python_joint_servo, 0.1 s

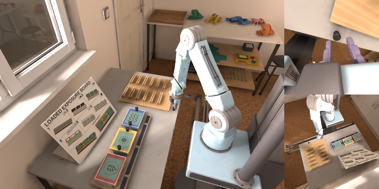R joints 42 39 -2 137 10 4 -87, 315 -239 778, 0 -1 -100, 52 -85 1, 35. Torso joints 490. Base. Camera 244 689 1665, 24 -72 -65, -95 -30 -1
arm.servo_j([0.727, 0.689, -0.029, 2.383, 0.178, 0.073, -1.512])
arm.gripper.move(0.035)
torso.move(0.490)
base.move(0.000, 0.000, 0.000)

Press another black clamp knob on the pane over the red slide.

arm.servo_j([0.736, 0.726, -0.019, 2.376, 0.184, 0.038, -1.501])
